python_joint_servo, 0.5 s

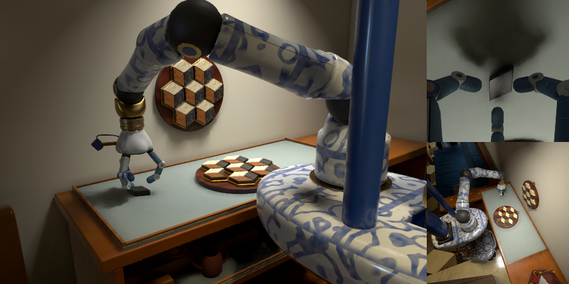R joints -72 64 -62 90 61 65 49, 485 292 38, 0 0 -100, 60 -80 0, 47, tips 0 -32 133, 27 15 133, -28 15 132. Torso joints 537. Base. Camera -343 622 374, 79 -55 -25, -58 -82 -3
arm.servo_j([-1.265, 1.116, -1.086, 1.576, 1.065, 1.141, 0.849])
arm.gripper.move(0.047)
arm.move_thumb(0.000, -0.032, 0.133)
arm.move_index(0.027, 0.015, 0.133)
arm.move_middle(-0.028, 0.015, 0.132)
torso.move(0.537)
base.move(0.000, 0.000, 0.000)

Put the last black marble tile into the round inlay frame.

arm.servo_j([-1.240, 1.148, -1.053, 1.571, 1.091, 1.108, 0.849])
arm.gripper.move(0.042)
arm.move_thumb(0.000, -0.029, 0.133)
arm.move_index(0.024, 0.013, 0.133)
arm.move_middle(-0.024, 0.014, 0.132)
